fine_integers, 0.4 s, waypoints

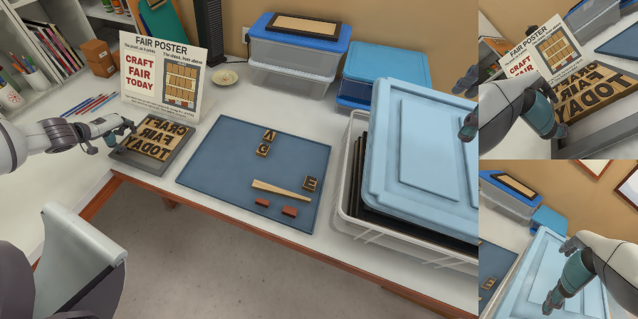R 651 -168 1198, 0 0 -100, 100 0 0, 119, tips 21 -14 152, 30 130 154, 6 130 155. L 452 704 828, 28 4 -96, -95 -13 -28, 37, tips 22 -18 153, 22 -97 155, 9 -54 92. Camera 164 37 1465, 52 30 -80, 50 -87 0
65141,-16799,119841,-22181,-22197,-6,11900,2133,-1359,15191,2992,12962,15359,576,13029,15450,45157,70357,82772,-21974,19149,-2719,3668,2176,-1836,15347,2162,-9699,15455,871,-5389,9160

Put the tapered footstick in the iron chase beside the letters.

65122,-16810,119860,-22184,-22196,-9,11900,2124,-1353,15192,2996,12954,15362,572,13023,15453,45591,69727,85207,-21929,19122,-2759,3621,2188,-1853,15349,2165,-9742,15455,871,-5413,9207
